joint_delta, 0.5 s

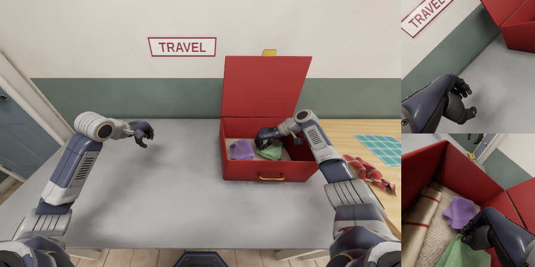R joints 44 67 -55 47 87 -87 -79, 594 -317 875, 5 2 -100, 31 95 4, 0, tips 15 36 126, 26 47 125, 4 50 126, -13 47 122, -27 49 109. L joints 54 56 -54 107 48 -85 13, 529 233 986, 13 -4 -99, -96 25 -13, 30, tips 15 -24 124, 21 -69 125, 4 -70 125, -12 -70 121, -27 -72 109. Torso joints 537. Base. Head 0 42. Camera 118 0 1405, 74 0 -67, 0 -100 0

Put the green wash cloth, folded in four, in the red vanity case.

R498490499496494509495500t502525490i494490496m500493496r500501500l500501500 L500500500500500500500499t500501500i500499500m500500500r500500500l500500500 B500500500
